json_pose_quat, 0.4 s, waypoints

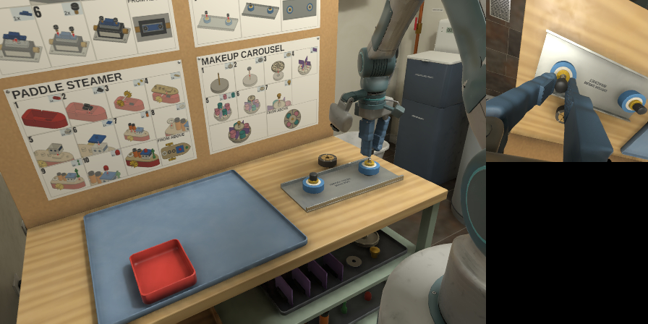R 495 -381 83, 0 0 -100, 13 99 0, 20. Camera -20 404 528, 73 -51 -46, -60 -80 -8
{"arm": {"position": [0.495, -0.381, 0.083], "rotation": [0.002, 0.066, 0.998, 0.000], "gripper": 0.020}}

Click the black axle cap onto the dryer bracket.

{"arm": {"position": [0.493, -0.379, 0.072], "gripper": 0.012}}
